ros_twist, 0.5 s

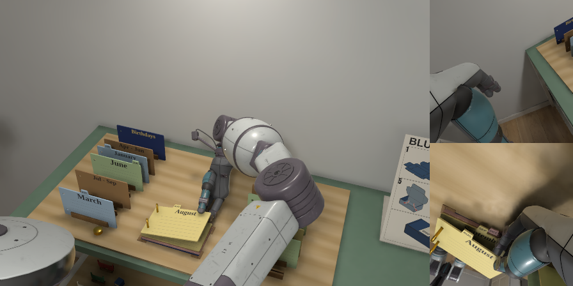R 684 -193 65, -99 13 -4, 2 -14 -99, 0, tips 21 48 154, 34 68 155, 9 67 155. L 632 493 242, 0 0 -100, -100 0 0, 119, tips 21 13 152, 30 -130 154, 6 -130 154. Base. Camera -190 -407 985, 78 16 -61, 21 -98 1

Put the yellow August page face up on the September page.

right_twist: {linear: {x: -0.007, y: 0.001, z: 0.005}, angular: {x: -0.01, y: -0.30, z: 0.00}}
right_gripper: {position: 0.008}
right_thumb: {thumb_x: 0.000, thumb_y: -0.017, thumb_z: 0.002}
right_index: {index_x: 0.000, index_y: 0.015, index_z: 0.001}
right_middle: {middle_x: 0.000, middle_y: 0.016, middle_z: 0.002}
left_twist: {linear: {x: 0.000, y: 0.000, z: 0.000}, angular: {x: 0.00, y: 0.00, z: 0.00}}
left_gripper: {position: 0.119}
left_thumb: {thumb_x: 0.000, thumb_y: 0.000, thumb_z: 0.000}
left_index: {index_x: 0.000, index_y: 0.000, index_z: 0.000}
left_middle: {middle_x: 0.000, middle_y: 0.000, middle_z: 0.000}
cmd_vel: {linear: {x: 0.000, y: 0.000}, angular: {z: 0.000}}
